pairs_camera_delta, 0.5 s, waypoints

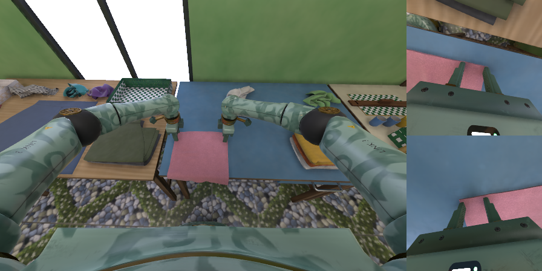R 112 4 706, -1 59 81, -3 81 -59, 42. L -139 -2 710, -1 59 81, 3 -81 59, 42. Base. Head 0 54. Camera 1371, 0 -58 -81

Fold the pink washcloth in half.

R: position x=+1 y=+8 z=+3 rotation rx=-0.4 ry=+0.0 rz=+0.0 grip=-14 | L: position x=-1 y=+5 z=+0 rotation rx=-0.3 ry=+0.1 rz=+0.0 grip=-14 | base forward=+0 left=+0 turn_left=+0.0
